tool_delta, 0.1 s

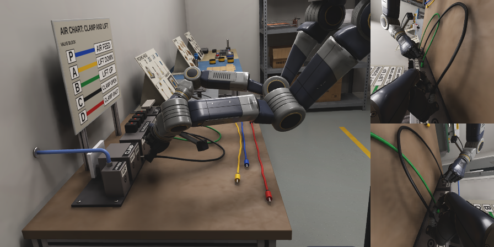R -116 391 1080, -62 78 2, -8 -4 -100, 3, tips 18 33 107, 18 57 109, 6 45 63, -10 43 55, -22 42 50. L -141 390 871, -62 77 13, -15 4 -99, 3, tips 18 -33 107, 18 -57 108, 6 -45 63, -10 -44 55, -22 -42 51. Base. Camera 1282, -3 32 95, 100 9 0

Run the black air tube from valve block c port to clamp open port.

R499499502500500500497t500508495i502490494m500500499r500500500l501500500 L499501502500501500497t500491495i502509494m500500500r500500500l501501500
